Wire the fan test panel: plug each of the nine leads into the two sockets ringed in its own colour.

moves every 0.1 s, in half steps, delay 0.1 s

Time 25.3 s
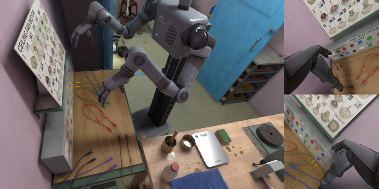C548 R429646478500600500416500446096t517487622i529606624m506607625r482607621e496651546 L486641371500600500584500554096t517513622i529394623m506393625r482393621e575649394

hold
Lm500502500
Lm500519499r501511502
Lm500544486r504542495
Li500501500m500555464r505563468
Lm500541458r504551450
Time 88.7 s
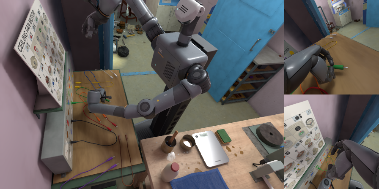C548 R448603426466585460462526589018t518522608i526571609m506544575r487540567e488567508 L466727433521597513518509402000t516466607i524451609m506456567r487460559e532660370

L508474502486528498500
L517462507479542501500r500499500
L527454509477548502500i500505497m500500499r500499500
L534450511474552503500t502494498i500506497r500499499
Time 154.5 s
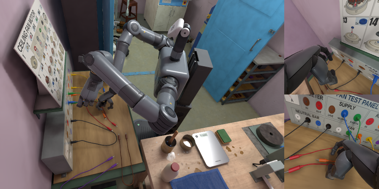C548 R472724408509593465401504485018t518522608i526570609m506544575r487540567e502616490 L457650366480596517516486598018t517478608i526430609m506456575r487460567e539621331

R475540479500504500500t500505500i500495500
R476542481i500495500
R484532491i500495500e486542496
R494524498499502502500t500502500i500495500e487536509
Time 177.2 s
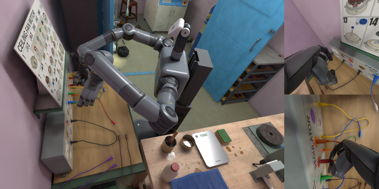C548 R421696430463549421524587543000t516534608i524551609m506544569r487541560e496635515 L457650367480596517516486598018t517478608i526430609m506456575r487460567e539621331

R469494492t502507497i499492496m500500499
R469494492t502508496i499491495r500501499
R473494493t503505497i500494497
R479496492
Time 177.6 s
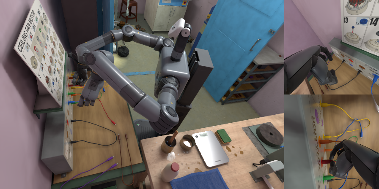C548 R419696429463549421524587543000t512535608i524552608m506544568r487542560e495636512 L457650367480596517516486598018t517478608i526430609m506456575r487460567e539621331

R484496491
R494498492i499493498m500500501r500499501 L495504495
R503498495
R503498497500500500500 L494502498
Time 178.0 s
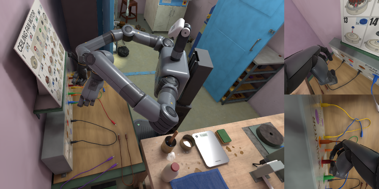C548 R419696429463549421524587543000t514534608i524552609m506544568r487541560e495636514 L457650367480596517516486598018t517478608i526430609m506456575r487460567e539621330

R502498494
R502498494
hold
Rm500500501r500500501 L501500498502498501500
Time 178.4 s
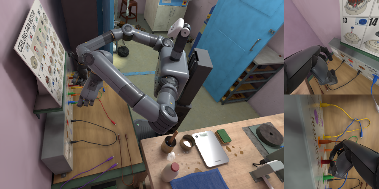C548 R419696429463549421524587543000t515534608i524552610m506544569r487541561e495635514 L457650367480596517516486598018t517478608i526430609m506456575r487460567e539621331

R501500496t502502499i500500498m500500502r500500502 L502498501507488498500
R502500501t502494500i501510500m500500504r500499504 L502494507516474494500
R506500502t502489500i502517500m500500505r500499505 L507492519522462494500e478490511
R509498505t501489500i502516500m500500504 L514494533526452495500
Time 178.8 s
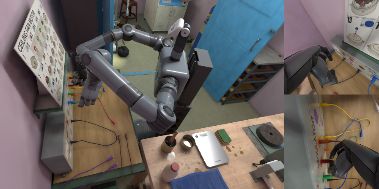C548 R420696429463549421524587543007t517529608i525561609m506544573r487540565e495635515 L458649369479595524498475597018t517478608i526430609m506456575r487460567e536620332

R517494515i501511499 L520494551528448497500
R526488526i501507499 L524498566525448498500
R534478534506498502500 L526504579522446502500
R541466540513496506500i500502500 L527510592521444506500
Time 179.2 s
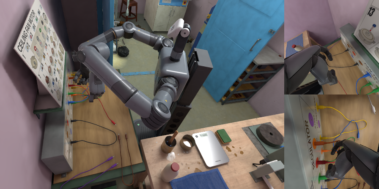C548 R425694434463550422523587544019t518523607i526573608m506544575r487540566e498631521 L462649382468590531462458582018t517478608i526430609m506456575r487460567e530619334

R545448547520492510500e532428535 L529518601517446507500
R547432556526490511500i500499501 L528522605515448506500
R540418560527490514500i500498501 L526526606511448505500e447488536
R529412562525490515500i500497500 L521532607509450505500e440486546
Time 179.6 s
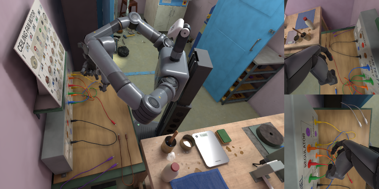C548 R434680446462559429512579560019t517523607i526572609m506544575r487540566e506615529 L467653404452585524436448556018t517478608i526430609m506456575r487460567e520618340

R517408560523488514500i500498500 L517538608507454506500e436490555
R509408558521488514500 L513542607503454505500e431494566
R503404557521490516500 L511544606501456502500e429494578
R500404556520490518500 L507546605502456501500e434496586
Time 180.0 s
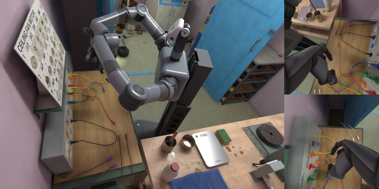C548 R437660459461565435498570572018t517523607i526570609m506544575r487540566e516604536 L469662427444583507422445531018t517478608i526430609m506456575r487460567e505616355

R496404555520488520500 L505550605500456500500
R492404552518488519500 L502554602498458499500
R488402553517486521500 L498558601498458499500
R486404552517486523500 L495560598499458498500
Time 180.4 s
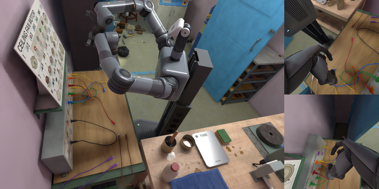C548 R435639471457567440480558579018t517523607i526570609m506544575r487540566e524599541 L470673448446583487416446505018t517478608i526430609m506456575r487460567e492617376

R487404550518484527500 L493562595499458496500
R485404548517482529500 L491564595498458493500
R483408547517478536500 L488568592499456489500
R484420543516476540500e541500532 L485572589501456488500
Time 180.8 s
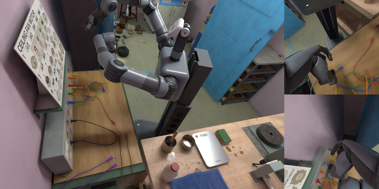C548 R431619482450564442458540581018t517523607i526570609m506544575r487540566e531597546 L469687468458586469416451478018t517478608i526430609m506456575r487460567e486625398

R490446528513478537500 L481574588502454486500
R494472513509482529500 L480576584502452484500
R497490503504490516500 L477576577505450481500
L475578570508450479500
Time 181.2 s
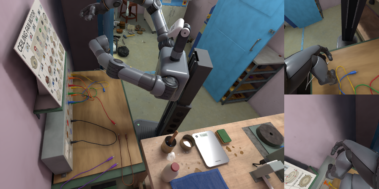C548 R430611486445557439440524577018t517523607i526570609m506544575r487540566e537599551 L466703486484590459423462448018t517478608i526430609m506456575r487460567e487641418

L474574559510450478500
R501500498500500500500 L476568550514450477500
L480560538517450476500
L483552526519452476500
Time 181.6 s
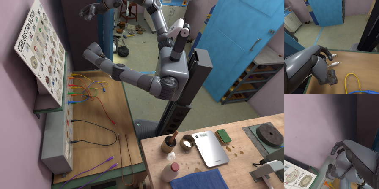C548 R430611486445557439440524577018t517523607i526570609m506544575r487540566e537599551 L463717498516593467443481420018t517478608i526430609m506456575r487460567e492658430

L486536513520460480500
L491524504516470486500
L494512498510484494500
hold
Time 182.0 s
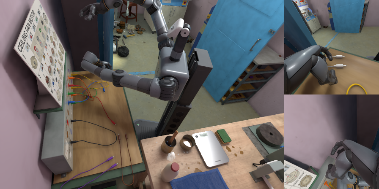C548 R429611486445557439440524577018t517523607i526570609m506544575r487540566e537599551 L462723500532593482461496408018t517478608i526430609m506456575r487460567e491665425

L500500500500500500500
hold
L500500500500500500500
hold
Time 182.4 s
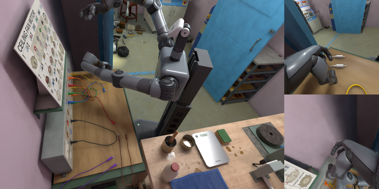C548 R430611486445557439440524577018t517523607i526570609m506544575r487540566e537599551 L462723500532593483462496408018t517478608i526430609m506456575r487460567e491665425

hold
hold
L516520510500502500500t500495500i499506499
L528540518500504500500
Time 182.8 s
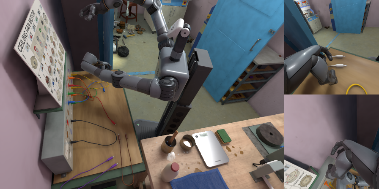C548 R430611486445557439440524577018t517523607i526570609m506544575r487540566e537599551 L463725501532593483461496408017t517477608i526431609m506456575r487460567e492666425

L523542516500506500500
L508532508t500498500i499505500
L503524503500502500500
L502518501t500498500i500505500e508504510
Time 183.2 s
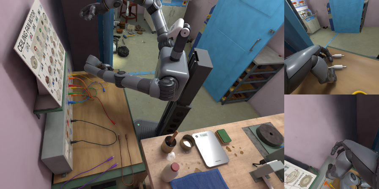C548 R430611486445557439440524577018t517523607i526570609m506544575r487540566e537599551 L466732503532593482459496409008t517472608i525438609m506456575r487460567e496670431

L500510500t500497500i500505500e503498503
L498504499t500497500i500505500e502498501
L500504500t500497500i500505500e502502501
Lt500497500i500505500e500502500
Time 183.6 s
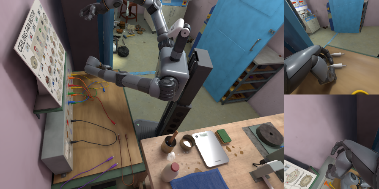C548 R430611486445557439440524577018t517523607i526570609m506544575r487540566e537599551 L466734503532593482459496409003t518469607i525444609m506456575r487460567e496670431

Lt499496500i499505500
L501502502t499496500
Lt499495500i500501500
Lt500498499i500502498
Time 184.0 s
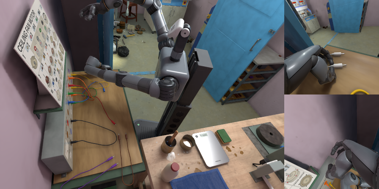C548 R430611486445557439440524577018t517523607i526570609m506544575r487540566e537599551 L465733503532593482459496409000t518468608i524448609m506456575r487460567e496670431

L501502502t500495498i499506496m500500498r500500498
L501498502t501492496i500509494m500500497r500500497
L502488501t501491496i499509494m500500497r500500497
L502480501t501491497i499508496m500500497r500500497
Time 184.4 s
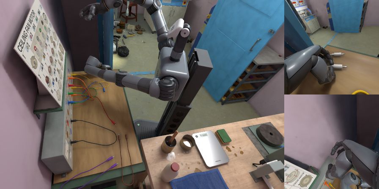C548 R430611486445557439440524577018t517523607i526570609m506544575r487540566e537599551 L466733503532593482458496409000t517466607i524450608m506456572r487460564e495669430

L501472498t501495499i500505498m500500497r500500497
L501470498i500504498m500500497r500500497
L499478498i500505497m500500497r500500497
L500492500m500500497r500500497
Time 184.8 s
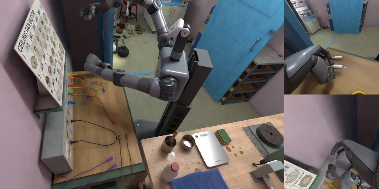C548 R430611486445557439440524577018t517523607i526570609m506544575r487540566e537599551 L466727503531593482458496409000t516466607i524450609m506456568r487460560e492665427

Lm500500497
L502500501
Lm500500497r500499499
hold
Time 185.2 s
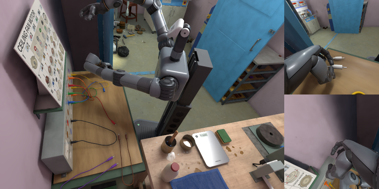C548 R430611486445557439440524577018t517523607i526570609m506544575r487540566e537599551 L466727503532593482458496409000t516466607i524450609m506456565r487460558e492665427

hold
Lm500499500r500499499
hold
hold
L505488497495510503500
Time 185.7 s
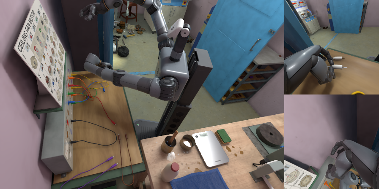C548 R430611486445557439440524577018t517523607i526570609m506544575r487540566e537599551 L466727503532593482458496409000t516466607i524450609m506455564r487458557e492665427

L512474495490524508500
L528460481486536513500
R502500501 L547454465481544516500t502494498r500499500e475422479
L558452445481548516500e475402460
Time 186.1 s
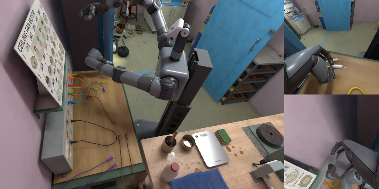C548 R430611486445557439440524577018t517523607i526570609m506544575r487540566e537599551 L471720498517593466439483423000t516466607i524450609m506455564r487458557e490654427

L568454431483548516500t502493497i500506496e478402451
L571460422487546517500t502492497i500507495e482412442
L567464419489544518500t502491497i500508495
L561470413489542520500t502490496i499509494
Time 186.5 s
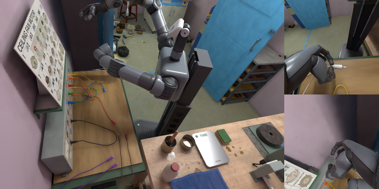C548 R430611486445557439440524577018t517523607i526570609m506544575r487540566e537599551 L484711482490589456420467450000t517466607i524450609m506455564r486457557e487635415

L556474407490540520500t502489495i499510493
L547480403493542519500r500500499
L536484396495544519500
L521488392496544522500
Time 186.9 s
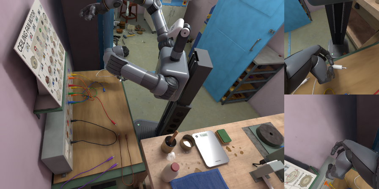C548 R430611486445557439440524577018t517523607i526570609m506544575r487540566e537599551 L493706462462583459415451479000t516465607i524450609m506455564r486457556e488620402

L508492390498544522500
L492500390502544523500t503492497i499509495
L476504394505542522500t503495498i500506497m500500501r500500501
L461510398505542520500t502496498i499505497m500501503r500501503
